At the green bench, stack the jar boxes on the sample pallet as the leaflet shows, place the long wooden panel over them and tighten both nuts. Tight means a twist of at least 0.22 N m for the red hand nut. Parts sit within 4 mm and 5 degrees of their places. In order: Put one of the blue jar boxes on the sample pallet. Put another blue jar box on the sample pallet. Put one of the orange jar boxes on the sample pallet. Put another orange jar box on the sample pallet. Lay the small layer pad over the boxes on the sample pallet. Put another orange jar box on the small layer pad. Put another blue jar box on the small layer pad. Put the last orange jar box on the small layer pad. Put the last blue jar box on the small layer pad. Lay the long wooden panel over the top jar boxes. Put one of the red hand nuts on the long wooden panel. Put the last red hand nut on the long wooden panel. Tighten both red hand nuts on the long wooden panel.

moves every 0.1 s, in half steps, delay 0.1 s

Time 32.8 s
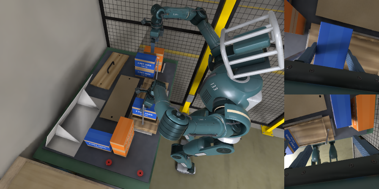C553 R528659468501600500529499596110e594623498 L509706387467594509528500596074e532624313

L502506498
L502514496500502500500
L502522496
L502526500
L500522500
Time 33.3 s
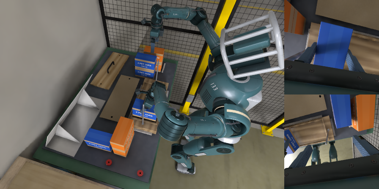C553 R528659468501600500529499596110e594623497 L509709386467594510529500596074e531625313

L500516500
L500512500
L500510500500500500508
L500506500
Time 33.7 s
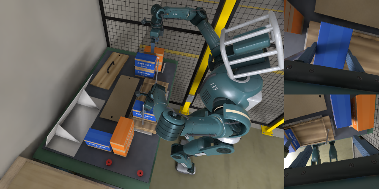C553 R528659468501600500529499596110e594623497 L509713386467594510529500596074e530628315

hold
hold
hold
hold
R499510508502500504480 L500486500
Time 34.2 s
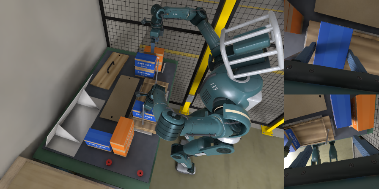C553 R528659468501600500529499596110e594623497 L509714386467594510529500596082e530628315

R497522516501500508500 L500470500
R495542532503500512500 L500448500e517472487
R490560545507500519500 L500434500
R490574553508500525500 L500440500
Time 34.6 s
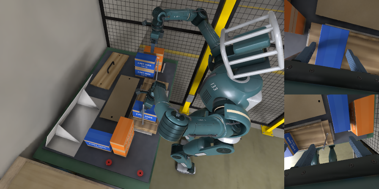C553 R527665473493600503529499596090e597626501 L509706386467594510529500596082e531625313

R490582555508500527500 L500460500
R490582547506500527500 L500482500
R491574533506500523500e538536527 L500496500
R494554520505500516500e525524516
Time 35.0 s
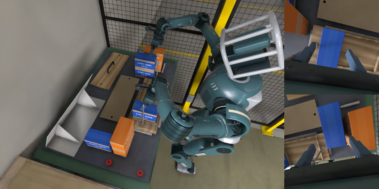C553 R525683484474596508529500596090e607636510 L509698386467594510529500596082e534621311

R495534508503500510500e515514509
R498516502
R500504500
hold
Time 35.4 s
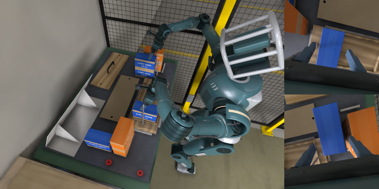C553 R525689486468594510529499596090e610640512 L509698386467594510529500596082e534621311

hold
R500512500
R500526500500502502500
R500542500
R500550500
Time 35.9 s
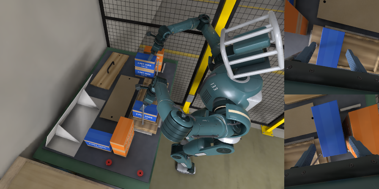C553 R525693486468594510530500595090e610641512 L509698386467594510529500596082e534621311

R500546500
R500532500
R500516500
hold
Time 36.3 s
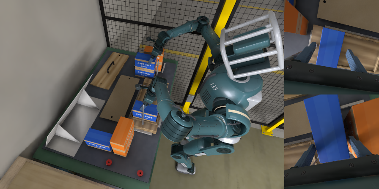C553 R525702486468594510530500595090e610644513 L509698386467594510529500596082e534621311

hold
R500500500500500500482
hold
hold
hold
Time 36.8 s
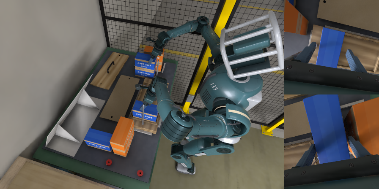C553 R525702486468594510530500595081e610644513 L509698386467594510529500596082e534621311

hold
hold
R500488500
R498474498
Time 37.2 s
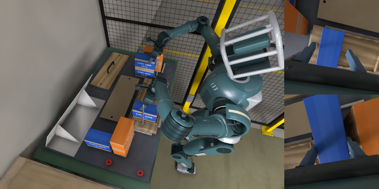C553 R525702486468594510530500595074e610644513 L509698386467594510529500596082e534621311

R493456491
R487446483
R471450460e462466477
R457458438
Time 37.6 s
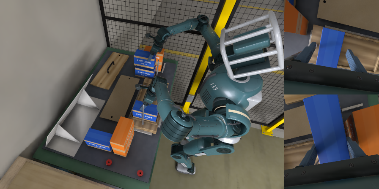C553 R522692483468594510530500595074e608642512 L509698386467594510529500596082e534621311

R452470422502498500500
R457482414
R467492409
R479498410
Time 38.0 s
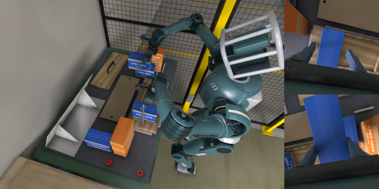C553 R513687466468594511530499596074e594635503 L509698386467594510529500596082e534621311

R499506414e461482463
R517510417
R534516420
R550522426
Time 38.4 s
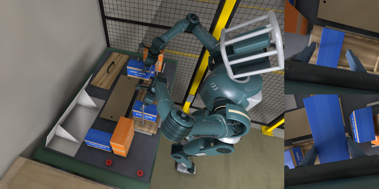C553 R513688447468594511530499596074e585631495 L509698386467594510529500596082e534621311

R565528435
R576532448
R578536472
R573542496e517504517
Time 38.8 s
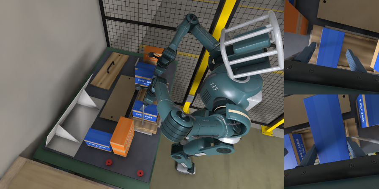C553 R528695434467594511529499596074e583631492 L509698386467594510529500596082e534621311

R557548519
R538550531
R520542526
R509530515
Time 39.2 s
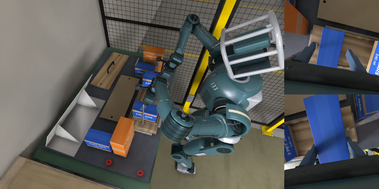C553 R539705438467594511529499596074e587634498 L509698386467594510529500596082e534621311

R502516504
R500504500
hold
hold
R500506500500500502500
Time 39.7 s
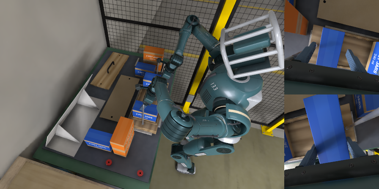C553 R539708439468594511529499596074e588636499 L509698386467594510529500596082e534621311

R500516500
R500522500
R500522498
R500520500
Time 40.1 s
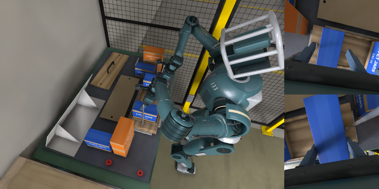C553 R540711439467594510529500596074e587638499 L509698386467594510529500596082e534621311

R500516500
R500514500
R500510500500500500508
hold
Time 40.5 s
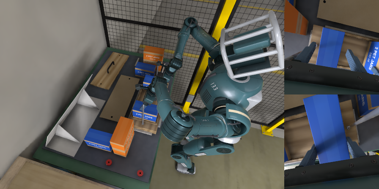C553 R540714439467594510529500596074e586640499 L509698386467594510529500596082e534621311

hold
R500500500
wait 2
R500486500 L498494504500504500508
R500468500 L495488510500510498500
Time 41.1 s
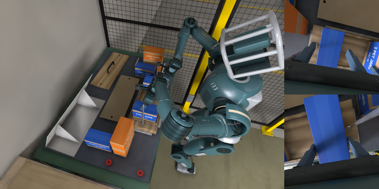C553 R540715439467594510529500596082e586640499 L509698386467594510530500596082e534621311

R504442502500504500500e518468501 L489478515498520496500
R509422509498508496500e530456504 L482468519498528494500
R526412522496514494500 L477460516496532494500
R543414538497518492500 L473458510496536494500
